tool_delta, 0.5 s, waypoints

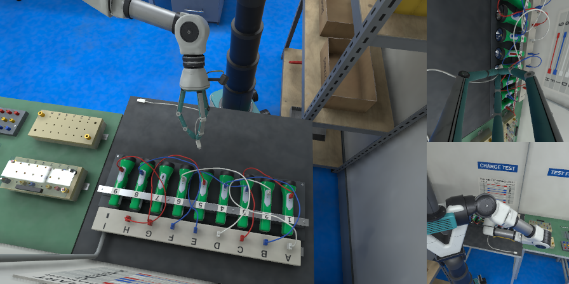R -51 670 332, 1 78 -63, -57 -51 -64, 1, tips 0 -6 199, 6 3 199, -6 3 200. Base. Camera 1594, 0 91 42, 100 0 0

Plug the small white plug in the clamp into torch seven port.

R470577504524486457499t500507497i489494495m512493495 B500500500
